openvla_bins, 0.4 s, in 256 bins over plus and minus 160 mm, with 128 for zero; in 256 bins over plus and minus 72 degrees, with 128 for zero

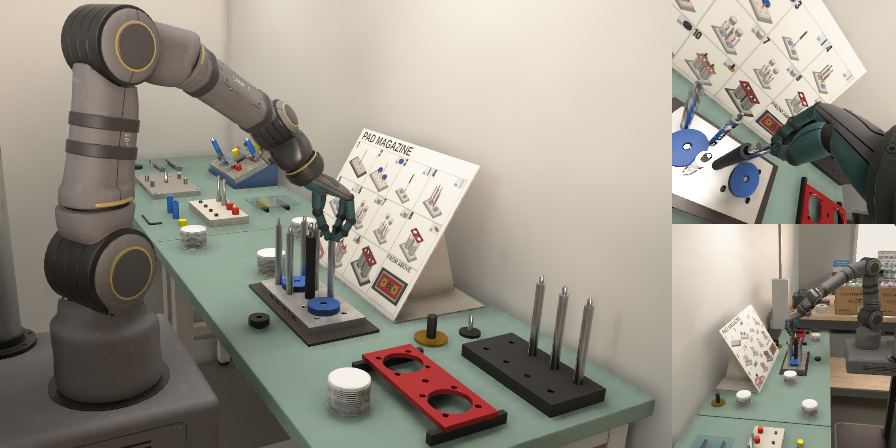R -7 17 1139, -3 96 28, 94 -7 33, 0, tips 13 33 104, 20 45 105, 5 46 105. Base. Camera 1340, 3 -96 -29

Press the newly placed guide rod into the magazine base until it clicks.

128 128 128 128 128 128 0 128 127 128 128 128 128 128 128 128 128 128 128
